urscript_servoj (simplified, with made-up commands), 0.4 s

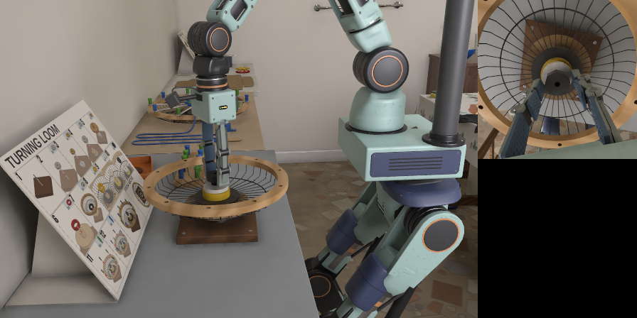R joints -1 24 27 114 -15 46 -170, 426 177 127, 0 0 -100, 46 -89 0, 49. Torso joints 334. Base. Camera 384 1102 487, -1 -94 -34, -100 2 -3
servoj([-0.0200, 0.4107, 0.4782, 1.9896, -0.2629, 0.7999, -2.9659])
rq_move(164)
set_torso([0.334])
set_base([0.000, 0.000, 0.0000])

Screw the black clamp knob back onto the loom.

servoj([-0.0199, 0.4119, 0.4778, 1.9879, -0.2629, 0.8006, -2.9663])
rq_move(204)
